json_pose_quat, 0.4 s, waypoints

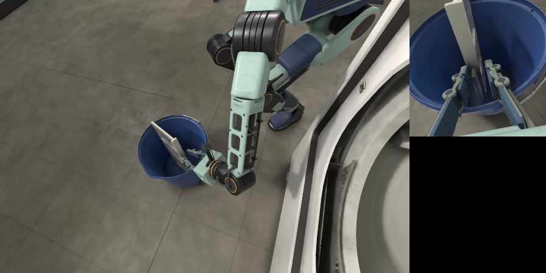R 491 202 246, 37 -74 -56, -90 -44 0, 28. Camera 491 550 950, -12 -49 -86, -91 41 -11
{"arm": {"position": [0.491, 0.202, 0.246], "rotation": [0.246, 0.749, -0.469, 0.398], "gripper": 0.028}}

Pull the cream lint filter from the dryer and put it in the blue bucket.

{"arm": {"position": [0.477, 0.229, 0.294], "gripper": 0.071}}
